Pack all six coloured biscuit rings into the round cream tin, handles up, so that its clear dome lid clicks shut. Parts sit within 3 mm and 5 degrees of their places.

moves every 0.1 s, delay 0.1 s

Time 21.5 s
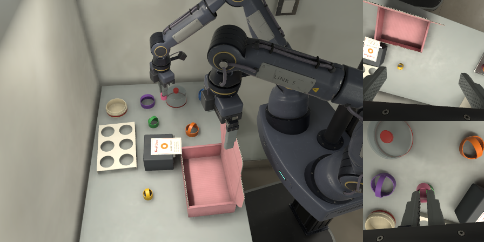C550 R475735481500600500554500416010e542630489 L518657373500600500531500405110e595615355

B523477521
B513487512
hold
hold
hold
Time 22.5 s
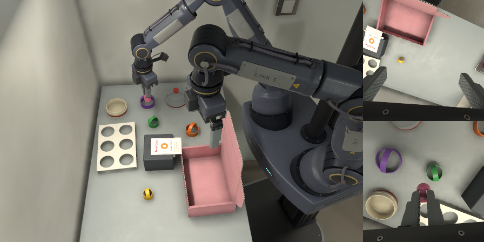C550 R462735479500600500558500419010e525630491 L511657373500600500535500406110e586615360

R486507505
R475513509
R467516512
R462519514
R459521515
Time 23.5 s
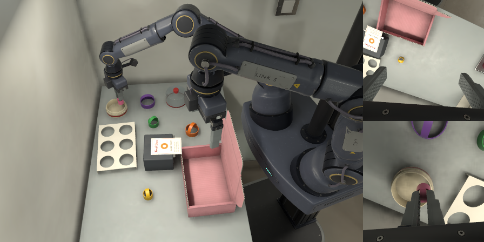C550 R430752491501600499558499419010e502658491 L511657373500600500535500406110e587615360

R486507505501500501500
R494502503
hold
R501498500
hold
R501500499
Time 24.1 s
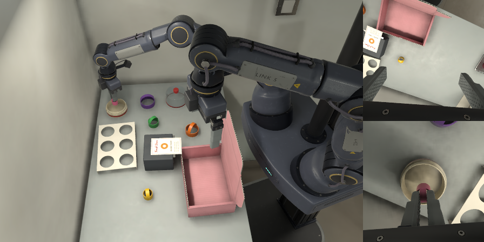C550 R424754493500600500558500419010e498668489 L511657373500600500535500406110e587615360

R502507500
R503515501
R503520501
R502519499
R501514499
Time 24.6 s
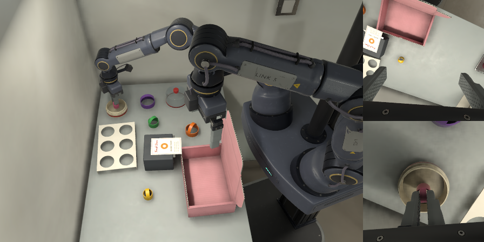C550 R425761494500600500558500419010e497671490 L511657373500600500535500406110e587615360

R501509499
hold
R501500500
hold
hold
R501500499500500500518
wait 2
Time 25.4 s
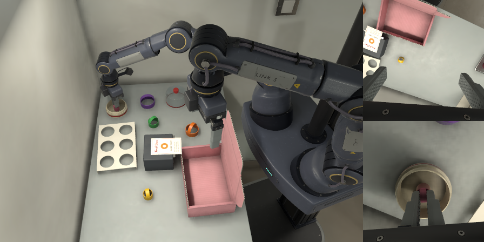C550 R425765493500600500558500419010e496674490 L511657373500600500535500406110e587615360

hold
hold
hold
R502493500
R502483499500499500500
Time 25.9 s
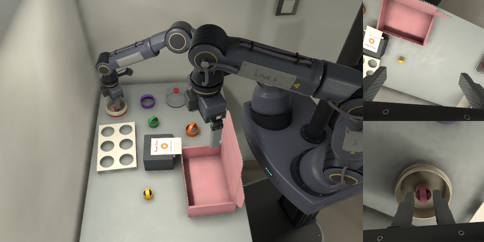C550 R424765493500600500558500419028e496674490 L511657373500600500535500406110e587615360

R504471492500497500500
R508461482500493500500
R513459470500490500500
R518466460500489500500
R521475452500487500500
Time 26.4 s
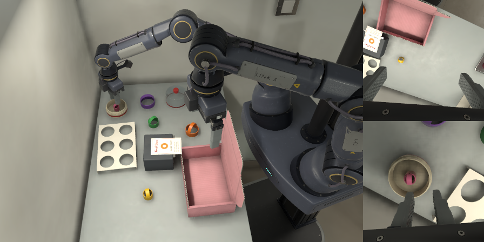C550 R428749485500600500567500426028e500662488 L511657373500600500535500406110e587615360

R522482448500485500500
R523487446500484500500
R522492447500484500500
R523495445500483500500
R523498446500483500500
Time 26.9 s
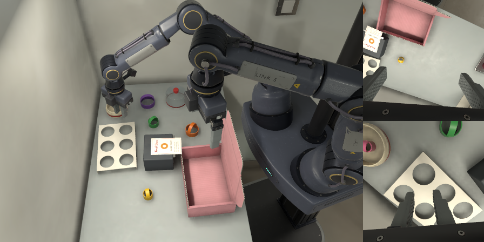C550 R439742458499600500584500447028e506648479 L511657373500600500535500406110e587615360

R523499445500482500500
R523501445500482500500
R523503446500483499500
R523505446500483499500
R522506446500483500500 L501500500
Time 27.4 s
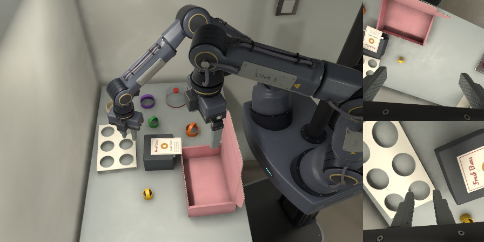C550 R450743429500600500597500475028e507645468 L511657373500600500535500406110e587615360

R522508446500484500500
R522510448500485500500
R522512447499486500500
R521514451499488500500
R519517456500490500500
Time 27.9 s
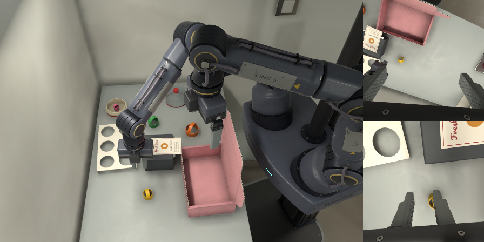C550 R461748401500600500600500503028e506649453 L511657373500600500535500406110e587615360

R515517466500493501500e497517477
R509515479500496501500
R505510491499498500500
R502504497
hold
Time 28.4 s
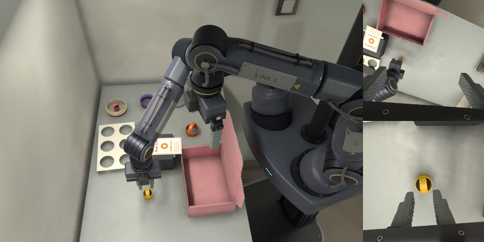C550 R466756388500600500599500513028e505656443 L511657373500600500535500406110e587615360

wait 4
R501500501
hold
hold
hold
R501505500500499500500
R501511501500498500500
R501515501
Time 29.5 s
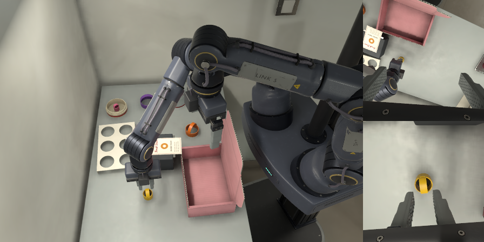C550 R466757388500600500599500513028e505656443 L511657373500600500535500406110e587615360

R501515501500498500500
R501512500
R500508500
hold
R501501501
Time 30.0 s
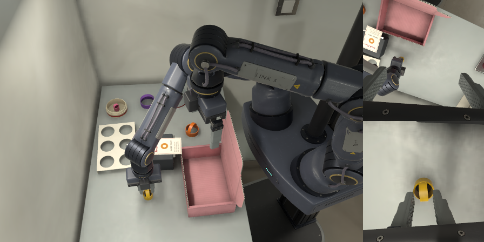C550 R466764388500600500599500516028e503661441 L511657373500600500535500406110e587615360

hold
hold
R501499500500500500472
hold
hold
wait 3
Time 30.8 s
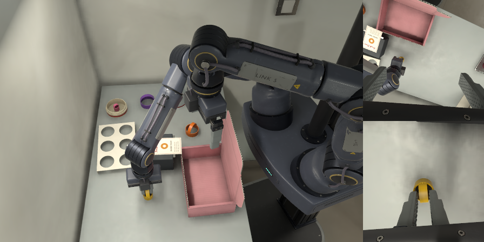C550 R466764388500600500599500516012e503661441 L511657373500600500535500406110e587615360

hold
hold
R501497501
R501489501500501501500
R500478502500503501500
R499464505500505500500
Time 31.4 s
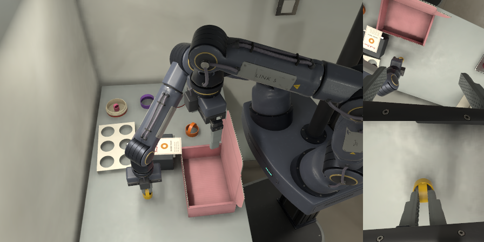C550 R466761389500600500599500515012e503660442 L511657373500600500535500406110e587615360

R497454510500507500500
R493452521500510500500
R488459533500512500500
R483475544500512499500
R481488550500513499500
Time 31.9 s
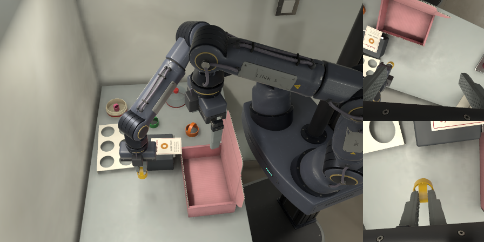C550 R462740399499600499600501498012e508647450 L511657373500600500535500406110e587615360

R480496554501515500500
R480498554501516500500
R480499552500515500500
R479499553500516500500
R479499554500517500500
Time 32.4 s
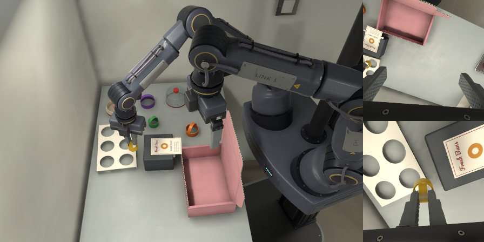C550 R451739426500600500596500472012e508644465 L511657373500600500535500406110e587615360

R480499553500517500500
R480499553500516501500
R480499554501516501500
R480499554501516500500
R479499553500515500500
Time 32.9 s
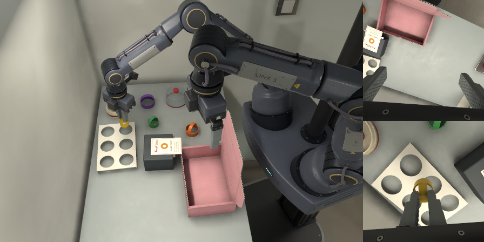C550 R440739454500600500583500445012e507645476 L511657373500600500535500406110e587615360

R479500554500515500500
R480500552500514501500
R481503552500513501500
R482507550500511500500
R484518541500509500500
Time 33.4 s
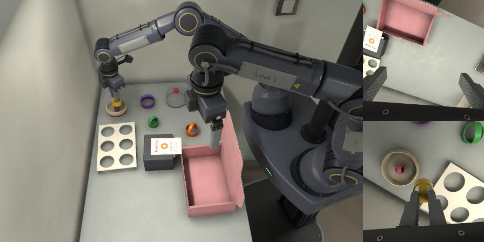C550 R429740482500600500567500425012e504653485 L511657373500600500535500406110e587615360

R488526529501508501500
R494526517501506501500
R498517506
R501509501500501500500
hold
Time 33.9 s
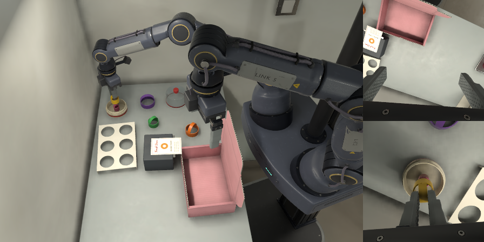C550 R425750494500600500559500419012e499665489 L511657373500600500535500406110e587615360

hold
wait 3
R502499498
hold
hold
hold
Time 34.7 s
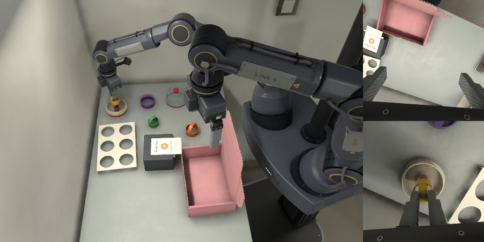C550 R425751493500600500559500419012e499666489 L511657373500600500535500406110e587615360

R501504499
R500511499
R500517500
R501519500
R501517500
R502514499
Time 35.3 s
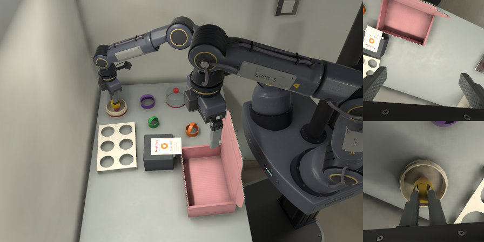C550 R424758493500600500559500419012e497670489 L511657373500600500535500406110e587615360

R501509500
R501507499
hold
hold
hold
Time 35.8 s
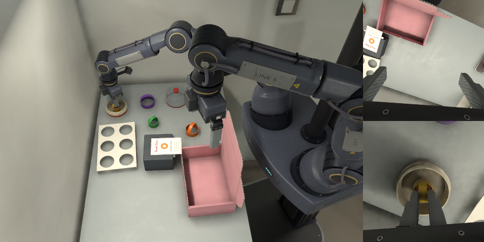C550 R424763493500600500558500419012e496673489 L511657373500600500535500406110e587615360

R502499500500500500515
hold
hold
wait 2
R501498499
R501494499
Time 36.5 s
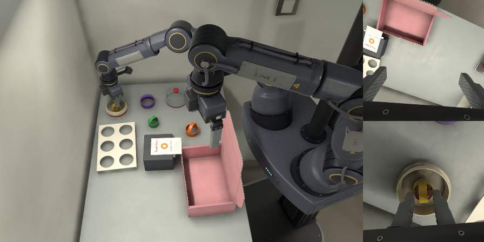C550 R424763493500600500558500419027e496673489 L511657373500600500535500406110e587615360

R501486499
R507476497500499501500
R518469492
R530467486500498500500
R540473481500496500500
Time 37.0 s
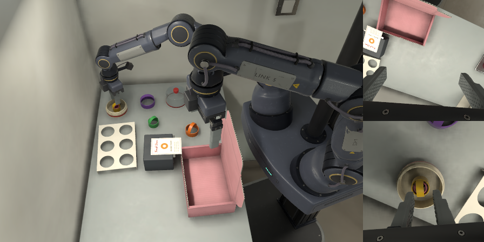C550 R427755492499600500559500419027e499664489 L511657373500600500535500406110e587615360

R546482478500495500500
R548490477500496499500
R549496477500496499500e523470501
R548501477500496500500
R546507478500496500500
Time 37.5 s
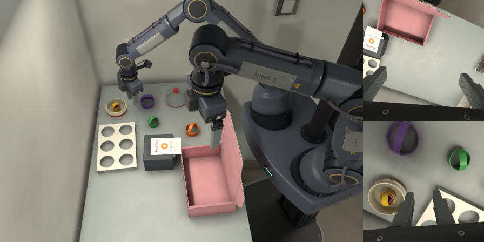C550 R449747481499600500565501424027e513642489 L511657373500600500535500406110e586615360

R538513481500497499500
R528515487500498499500
R516514492
R508510497
R503505499
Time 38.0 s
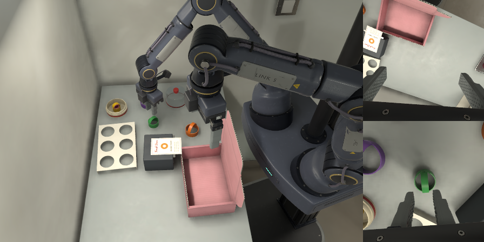C550 R466753473499600500568501427027e517637488 L511657373500600500535500406110e586615360

hold
hold
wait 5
R501505500500499500500
R501512500
R501516500
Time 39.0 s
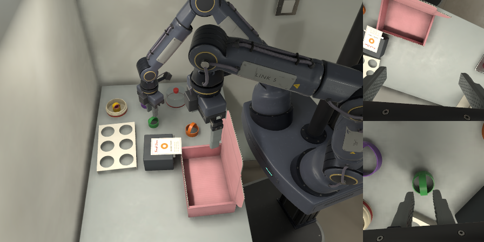C550 R466755473500600500569500427027e516638488 L511657373500600500535500406110e586615360

R501515500
R501511500
R501507499
R500503499
hold
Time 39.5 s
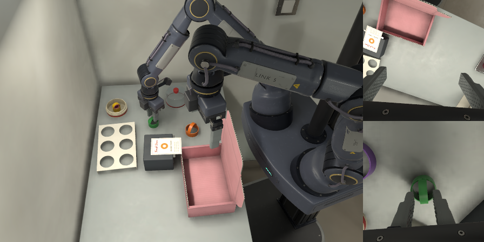C550 R466762473500600500569500428027e512642487 L511657373500600500535500406110e586615360

hold
R502499500
R502499500500500500472
hold
hold
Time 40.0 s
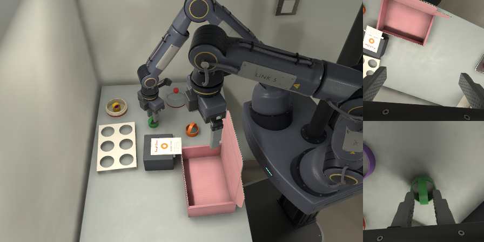C550 R466763473500600500569500428027e512642487 L511657373500600500535500406110e586615360

hold
hold
hold
R501498499
R501491500
R500480500
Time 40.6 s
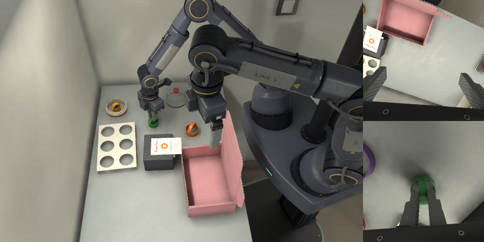C550 R466763473500600500569500428012e512642487 L511657373500600500535500406110e586615360

R498467501500501500500
R495457503500502500500
R488453506500503500500
R480454510500503500500
R470464515500503500500
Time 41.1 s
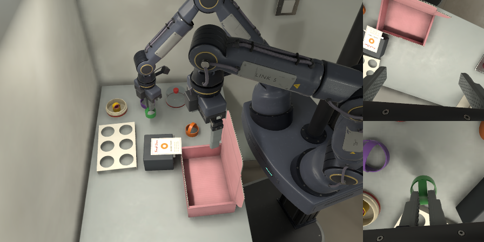C550 R463746474500600500567500426012e520634489 L511657373500600500535500406110e586615360

R462476519500504500500
R456492522500504500500
R455503522500504500500
R455513523500504501500
R458519521500503501500
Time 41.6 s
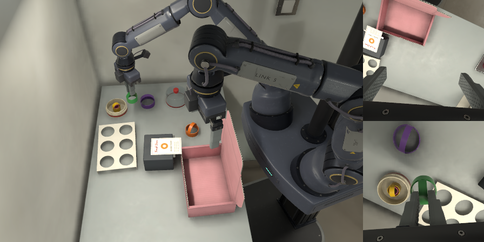C550 R443736484501600500562499422012e513642490 L511657373500600500535500406110e586615360

R464523518500502501500
R470523515501502501500
R480519510
R490514506
R497506502
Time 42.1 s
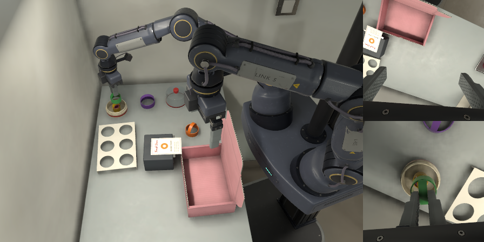C550 R426747493500600500559500419012e500663489 L511657373500600500535500406110e587615360

hold
R501499499
hold
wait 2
R501505499
R501512499
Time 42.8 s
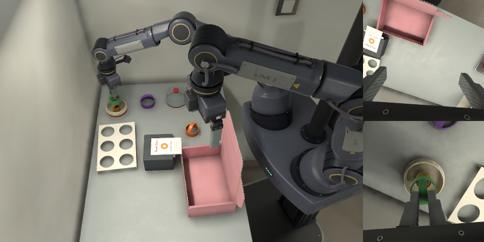C550 R425749494500600500559500419012e499665489 L511657373500600500535500406110e587615360

R501519499
R501520499
R501519499
R501515500
R502511500
